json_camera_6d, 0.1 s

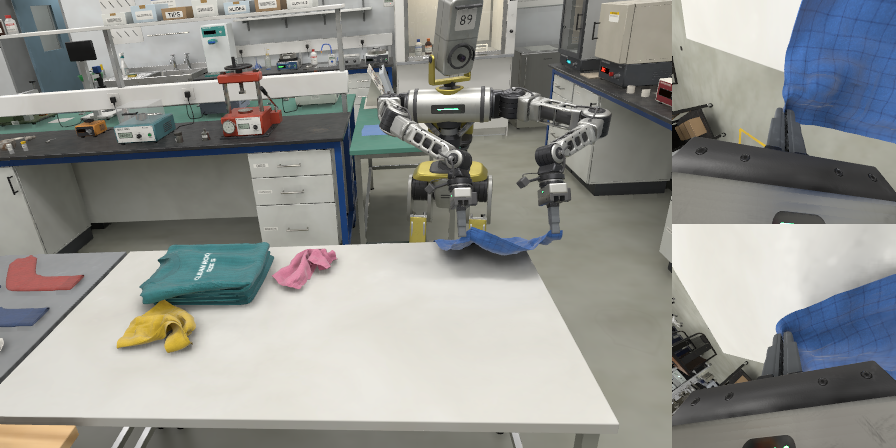R 357 25 1378, 2 100 -9, 13 9 99, 2. L 605 15 1347, 3 99 -10, 12 10 99, 2. Base. Camera 1571, -8 -90 -42
{"right": {"position": [0.357, 0.025, 1.378], "rotation": [-0.992, 0.036, 0.124, 0.127, 0.089, 0.988], "gripper": 0.002}, "left": {"position": [0.605, 0.015, 1.347], "rotation": [-0.993, 0.039, 0.114, 0.117, 0.096, 0.989], "gripper": 0.002}, "base": [0.000, 0.000, 0.000]}

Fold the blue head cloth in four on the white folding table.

{"right": {"position": [0.357, 0.036, 1.370], "rotation": [-0.992, 0.036, 0.123, 0.128, 0.166, 0.978], "gripper": 0.003}, "left": {"position": [0.604, 0.026, 1.339], "rotation": [-0.993, 0.036, 0.113, 0.118, 0.163, 0.980], "gripper": 0.000}, "base": [0.000, 0.000, 0.000]}
